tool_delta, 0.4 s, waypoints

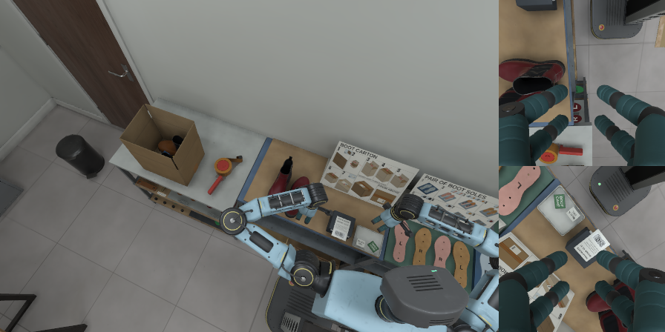R 551 1089 280, 0 100 0, -89 0 -46, 28, tips 18 -22 131, 19 22 131, -19 22 131, -19 -22 131. L 232 1089 323, 0 100 0, -44 0 -90, 29, tips 18 23 131, 19 -22 131, -19 -23 131, -19 22 131. Base. Camera 1482, 0 89 45, 100 0 0

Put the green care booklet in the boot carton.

R499501500500500500501t500500500i500500500m500500500r500500500 L499500500500500500500t500500500i500500500m500500500r500500500 B503430500
